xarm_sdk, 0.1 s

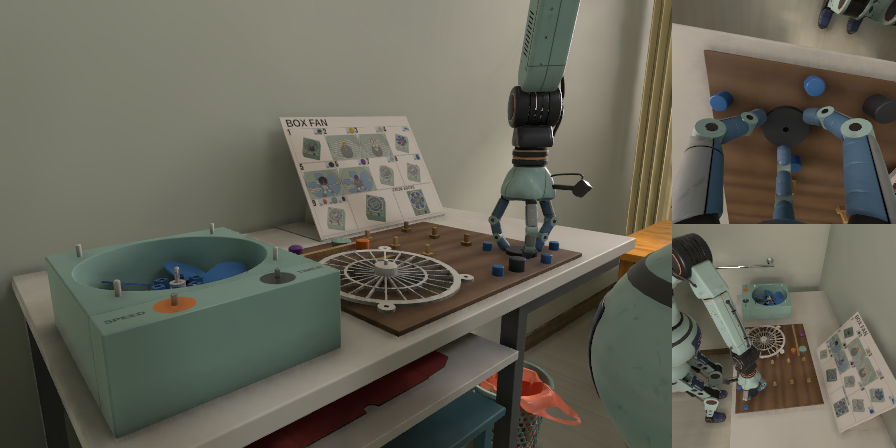R 352 -313 23, 0 0 -100, 36 93 0, 50, tips 0 -31 147, 29 16 146, -30 17 147. Base. Camera -65 481 255, 75 -62 -22, -64 -77 -2
arm.set_servo_cartesian([351.7, -313.0, 23.1, -179.9, -0.2, 158.7])
arm.set_gripper_position(298)
arm.move_thumb(0.0, -31.4, 146.6)
arm.move_index(28.9, 16.3, 146.4)
arm.move_middle(-29.5, 17.0, 146.7)
base.move(0.0, 0.0, 0.0)

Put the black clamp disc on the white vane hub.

arm.set_servo_cartesian([351.6, -313.1, 29.1, -179.8, -0.5, 158.7])
arm.set_gripper_position(204)
arm.move_thumb(0.0, -27.7, 146.0)
arm.move_index(24.7, 13.7, 145.7)
arm.move_middle(-23.8, 14.1, 145.4)
